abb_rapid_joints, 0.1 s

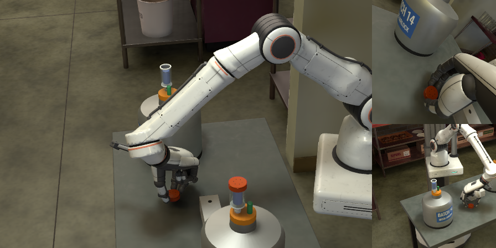R joints -26 44 86 -53 95 119, 587 141 818, 1 0 -100, -34 -94 0, 35, tips 21 38 177, 34 94 178, 9 95 178, -14 58 86, -30 57 77. Torso joints 501. Base. Camera 187 1495 1946, 21 -82 -54, -97 -22 -4
MoveAbsJ [-26.3,44.5,85.8,-53.5,94.6,119.5], vmax, fine, tool0;
g_MoveTo 35.1;
Set_thumb [21.4,38.0,176.7];
Set_index [34.0,93.8,178.0];
Set_middle [9.1,95.0,177.6];
Set_ring [-13.8,57.6,85.5];
Set_little [-30.3,57.1,77.4];
Set_torso [501.0];
Set_base [0.0,0.0,0.0];

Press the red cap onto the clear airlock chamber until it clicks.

MoveAbsJ [-26.5,40.3,86.1,-55.7,98.9,115.0], vmax, fine, tool0;
g_MoveTo 20.4;
Set_thumb [21.5,42.0,175.7];
Set_index [33.7,91.0,177.3];
Set_middle [9.0,92.5,176.9];
Set_ring [-14.8,59.1,85.2];
Set_little [-29.9,56.9,77.4];
